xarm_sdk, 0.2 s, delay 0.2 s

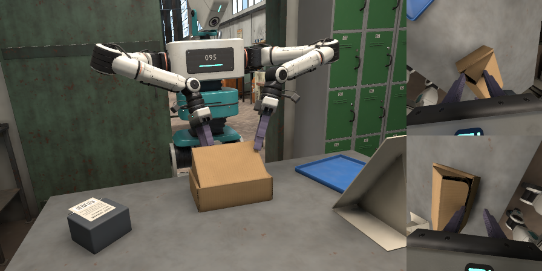R 358 -75 113, 30 16 -94, -94 -13 -32, 55. L 438 75 148, 20 -38 -90, 90 -30 33, 55. Base. Camera 1277 -293 460, -94 20 -28, 23 97 -6
right.set_servo_cartesian([358.1, -74.9, 112.9, -161.0, 6.5, -80.1])
right.set_gripper_position(365)
left.set_servo_cartesian([437.7, 75.3, 147.7, 160.1, 16.1, 65.9])
left.set_gripper_position(364)
base.move(0.0, 0.0, 0.0)

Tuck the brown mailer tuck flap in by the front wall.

right.set_servo_cartesian([371.3, -74.7, 96.3, -160.9, 6.5, -80.1])
right.set_gripper_position(366)
left.set_servo_cartesian([427.2, 74.4, 136.9, 161.1, 14.5, 66.7])
left.set_gripper_position(363)
base.move(0.1, 0.0, 0.0)
